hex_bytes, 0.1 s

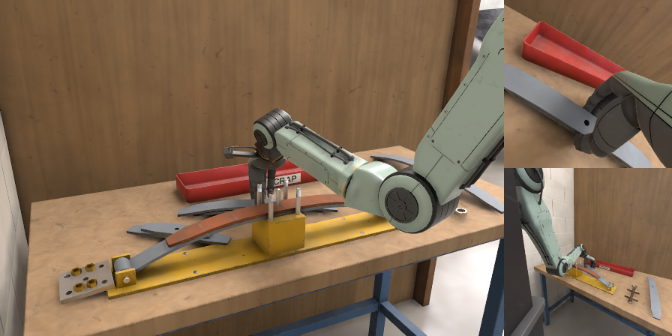R 16 487 1040, -1 100 1, -7 -1 100, 42, tips 20 26 148, 27 87 150, 5 87 150, -17 105 146. Base. Camera 516, 0 35 94, 100 0 0

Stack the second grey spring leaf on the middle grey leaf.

8067FD805800800800A1C8017F37F680180F8027FF80C80380080E800800800800
